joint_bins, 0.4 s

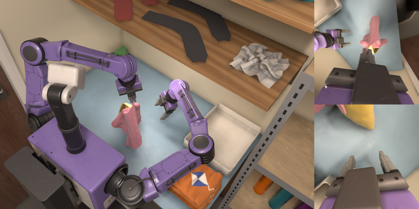R joints 104 28 77 83 -31 -88 -75, 528 -32 118, -15 35 -92, 51 83 24, 73. L joints 159 18 66 103 -5 -98 -30, 361 5 332, 17 -1 -99, -78 61 -14, 4. Torso joints 641. Base. Camera -197 -507 1189, 53 37 -76, 61 -79 4

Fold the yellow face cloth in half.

102 89 138 79 137 118 71 198 128 128 128 128 128 128 128 0 128 128 128 128
